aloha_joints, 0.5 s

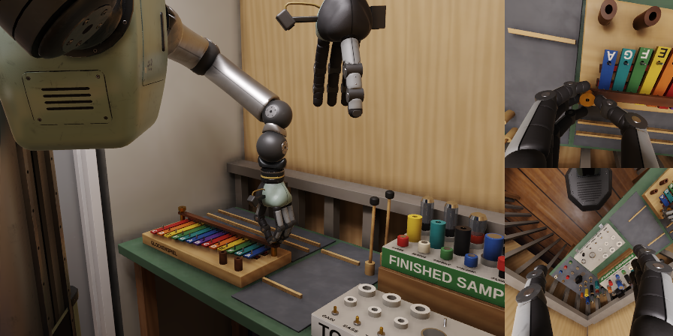R joints 132 18 -105 117 -71 35 100, 410 -32 466, 0 0 -100, 0 100 0, 126, tips 0 -75 145, 23 74 147, 0 74 147, -23 74 147. L joints 57 76 -94 115 -59 -22 79, 339 392 85, 0 1 -100, -72 69 0, 19, tips 0 17 144, 23 -7 144, 0 -20 147, -23 -7 144. Torso joints 912. Base. Camera 251 -706 531, 3 97 -24, 100 -4 -3
[0.993, 1.326, -1.645, 2.009, -1.031, -0.388, 1.387, 0.15, 0.000, 0.017, 0.144, 0.023, -0.007, 0.144, 0.000, -0.020, 0.147, -0.023, -0.007, 0.144, 2.300, 0.319, -1.826, 2.039, -1.231, 0.608, 1.737, 1.00, 0.000, -0.075, 0.145, 0.023, 0.074, 0.147, 0.000, 0.074, 0.147, -0.023, 0.074, 0.147, 0.912, 0.000, 0.000, 0.000]

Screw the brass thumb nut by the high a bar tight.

[1.035, 1.324, -1.694, 2.013, -1.018, -0.387, 0.335, 0.03, 0.000, 0.004, 0.139, 0.023, -0.008, 0.144, 0.000, -0.005, 0.142, -0.023, -0.008, 0.144, 2.301, 0.321, -1.825, 2.042, -1.231, 0.608, 1.738, 1.00, 0.000, -0.075, 0.145, 0.023, 0.074, 0.147, 0.000, 0.074, 0.147, -0.023, 0.074, 0.147, 0.912, 0.000, 0.000, 0.000]
